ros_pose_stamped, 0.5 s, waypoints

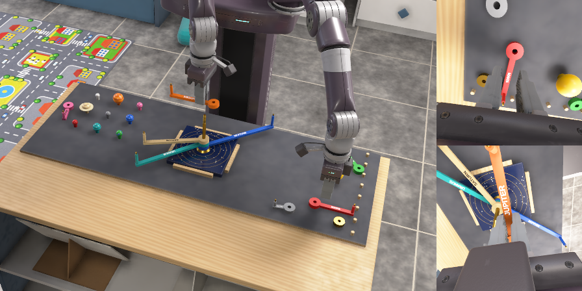R 409 35 182, 0 0 -100, -100 6 0, 11. L 540 437 82, 0 0 -100, -100 -4 0, 25. Base. Camera 1633 442 1156, -72 -20 -67, -31 95 5
right_pose: {position: {x: 0.4095, y: 0.0347, z: 0.1818}, orientation: {x: 0.684, y: -0.729, z: -0.001, w: 0.001}}
right_gripper: {position: 0.0108}
left_pose: {position: {x: 0.5397, y: 0.4368, z: 0.0822}, orientation: {x: -0.720, y: 0.694, z: -0.001, w: 0.001}}
left_gripper: {position: 0.0248}
base: {forward: 0.0000, left: 0.0000, turn_left: 0.000}

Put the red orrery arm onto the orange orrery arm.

right_pose: {position: {x: 0.4391, y: 0.0223, z: 0.1733}, orientation: {x: 0.684, y: -0.729, z: 0.021, w: 0.023}}
right_gripper: {position: 0.0000}
left_pose: {position: {x: 0.5359, y: 0.4508, z: 0.0436}, orientation: {x: -0.710, y: 0.704, z: -0.001, w: 0.000}}
base: {forward: -0.0001, left: 0.0001, turn_left: 0.000}
